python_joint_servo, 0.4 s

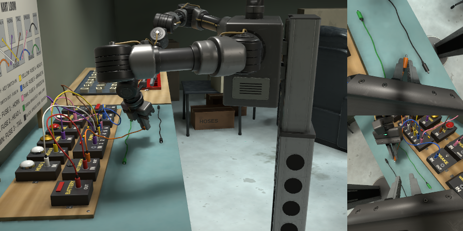R joints 103 39 -98 125 -44 6 97, 457 -67 180, 7 64 -77, 99 -11 0, 23. L joints 91 36 -103 118 -49 7 59, 426 92 53, -13 -50 -86, -92 38 -8, 12. Torso joints 706. Base. Camera 10 1455 536, 21 -93 -30, -98 -22 -1
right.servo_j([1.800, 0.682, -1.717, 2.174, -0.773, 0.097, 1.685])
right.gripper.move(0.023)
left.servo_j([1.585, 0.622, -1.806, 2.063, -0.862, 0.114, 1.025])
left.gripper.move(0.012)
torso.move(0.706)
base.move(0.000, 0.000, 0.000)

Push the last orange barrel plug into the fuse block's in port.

right.servo_j([1.796, 0.682, -1.719, 2.174, -0.771, 0.092, 1.682])
left.servo_j([1.643, 0.841, -1.770, 2.234, -0.787, 0.018, 0.653])
left.gripper.move(0.000)
torso.move(0.709)
